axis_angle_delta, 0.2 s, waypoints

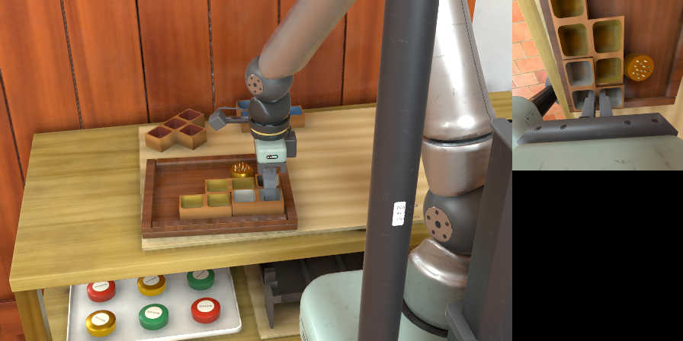R 346 220 868, 0 0 -100, 100 -9 0, 6. Camera -737 407 1622, 83 -13 -54, -16 -99 -1

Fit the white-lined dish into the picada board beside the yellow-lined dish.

position: 0.0 0.0 -0.5; gripper: 0.0
